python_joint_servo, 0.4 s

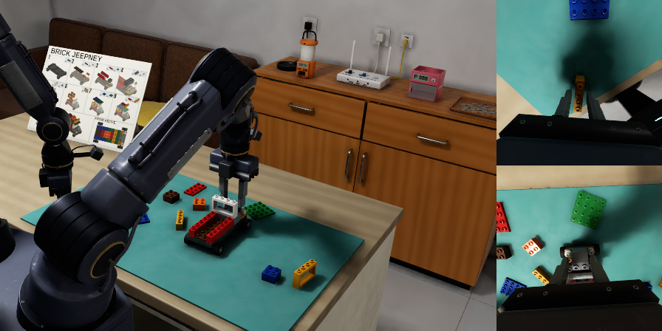R joints 1 50 14 79 -35 61 25, 559 -150 78, 0 0 -100, 6 -100 0, 40. L joints -14 27 -7 135 -40 27 3, 311 170 45, 0 0 -100, -66 -75 0, 28. Torso joints 521. Base. Camera -393 -779 719, 77 47 -43, 54 -84 5
right.servo_j([0.014, 0.868, 0.239, 1.377, -0.615, 1.057, 0.438])
right.gripper.move(0.040)
left.servo_j([-0.248, 0.473, -0.125, 2.351, -0.693, 0.463, 0.057])
left.gripper.move(0.028)
torso.move(0.521)
base.move(0.000, 0.000, 0.000)

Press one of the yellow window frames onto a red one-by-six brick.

right.servo_j([0.015, 0.869, 0.239, 1.376, -0.614, 1.058, 0.436])
left.servo_j([-0.249, 0.477, -0.127, 2.349, -0.695, 0.459, 0.059])
left.gripper.move(0.000)
